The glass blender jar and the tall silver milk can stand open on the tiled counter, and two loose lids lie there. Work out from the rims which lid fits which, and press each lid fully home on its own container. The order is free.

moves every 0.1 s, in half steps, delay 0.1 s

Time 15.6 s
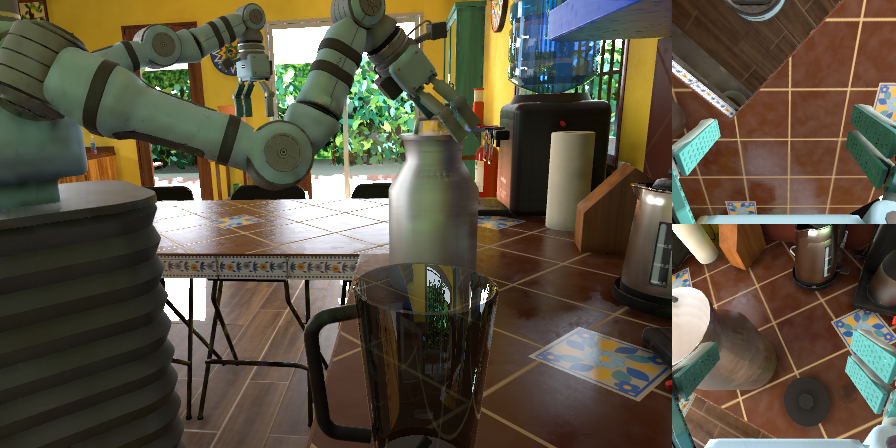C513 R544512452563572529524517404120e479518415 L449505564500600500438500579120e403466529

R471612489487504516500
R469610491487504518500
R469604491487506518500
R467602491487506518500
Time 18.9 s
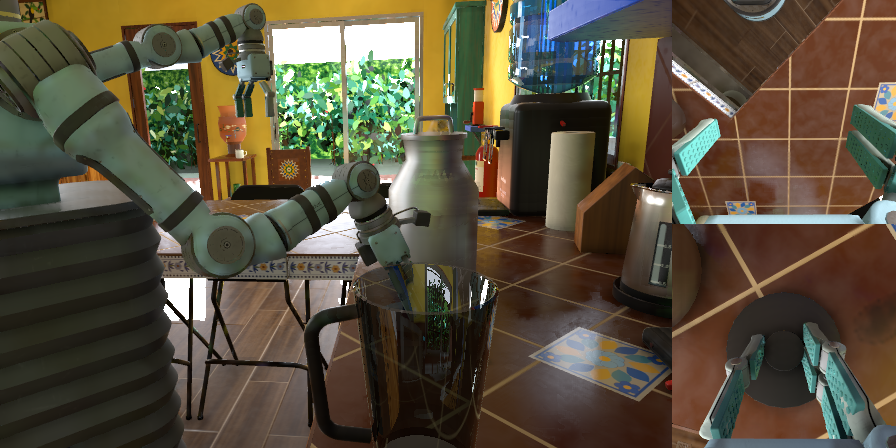C513 R530582446541591506514500401038e458545410 L449505564500600500438500579120e403466529

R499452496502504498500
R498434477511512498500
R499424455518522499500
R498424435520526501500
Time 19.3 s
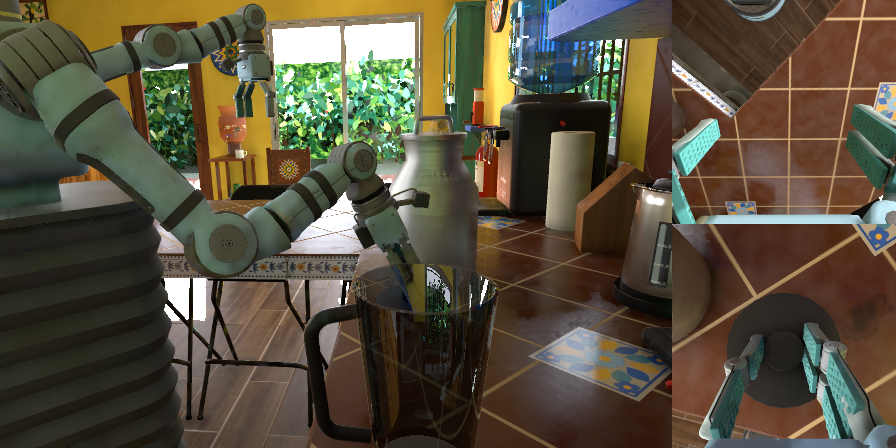C513 R530574445543590507510503401039e459545408 L449506565500600500438500579120e403466529

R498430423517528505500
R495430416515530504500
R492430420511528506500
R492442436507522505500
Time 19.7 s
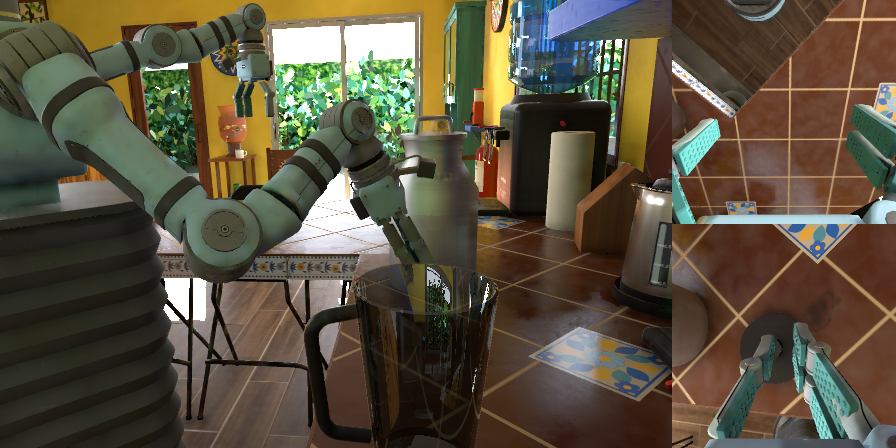C513 R529556427545589511487518403009e465538389 L449505564500600500438500579120e403466529

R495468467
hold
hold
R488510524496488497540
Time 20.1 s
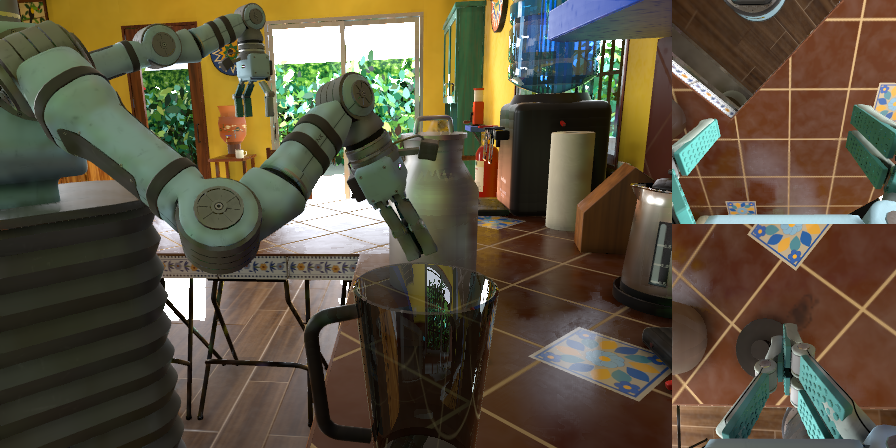C513 R528551421544589510480520404000e468531379 L449505564500600500438500579120e403466529

R476518547491476494540
R474520551485462492540
R477518545481452491540
R480514535481454491540
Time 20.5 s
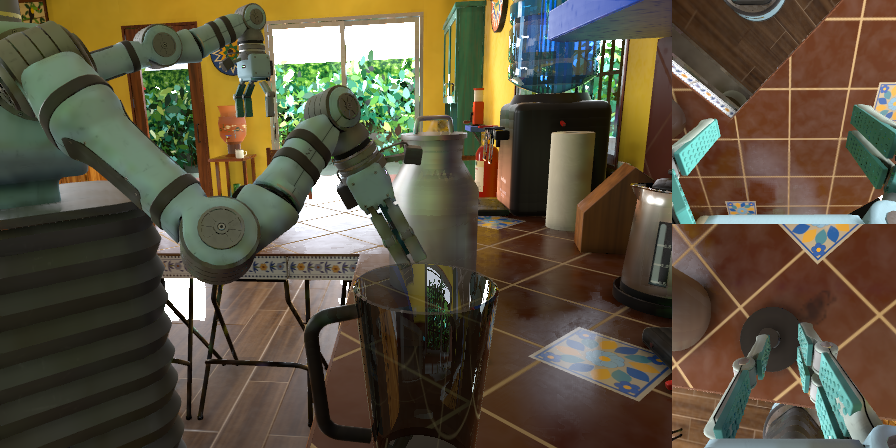C513 R524554430546588512502513401038e465537385 L449505564500600500438500579120e403466529

R483510528485460492540
R486510526489470492540
R488510524493480495536
R492506515496490497500
